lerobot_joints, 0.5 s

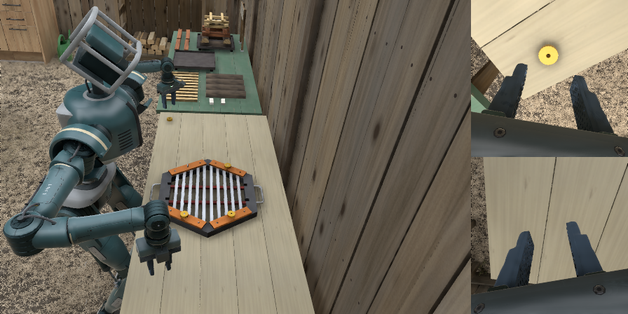R joints 73 90 -69 112 -88 94 81, 353 -441 141, -1 0 -100, 85 53 -1, 37. L joints 99 139 -96 119 84 -93 -53, 108 566 99, 1 0 -100, -54 -84 -1, 48. Torso joints 373. Base. Camera 584 -1095 1037, -6 81 -59, 99 12 7
{"right_j1.pos": 73.4, "right_j2.pos": 89.8, "right_j3.pos": -69.4, "right_j4.pos": 112.4, "right_j5.pos": -88.1, "right_j6.pos": 94.1, "right_j7.pos": 80.8, "right_grip.pos": 33, "left_j1.pos": 99.2, "left_j2.pos": 139.4, "left_j3.pos": -95.8, "left_j4.pos": 119.4, "left_j5.pos": 84.4, "left_j6.pos": -92.9, "left_j7.pos": -52.7, "left_grip.pos": 43, "t1.pos": 372.9, "forward.pos": 0.0, "left.pos": 0.0, "turn_left.pos": 0.0}

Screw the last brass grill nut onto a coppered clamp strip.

{"right_j1.pos": 73.3, "right_j2.pos": 89.8, "right_j3.pos": -69.5, "right_j4.pos": 112.4, "right_j5.pos": -88.1, "right_j6.pos": 93.9, "right_j7.pos": 80.7, "right_grip.pos": 33, "left_j1.pos": 101.2, "left_j2.pos": 139.1, "left_j3.pos": -108.4, "left_j4.pos": 116.7, "left_j5.pos": 77.6, "left_j6.pos": -83.9, "left_j7.pos": -53.2, "left_grip.pos": 39, "t1.pos": 373.7, "forward.pos": 0.0, "left.pos": 0.1, "turn_left.pos": 0.0}
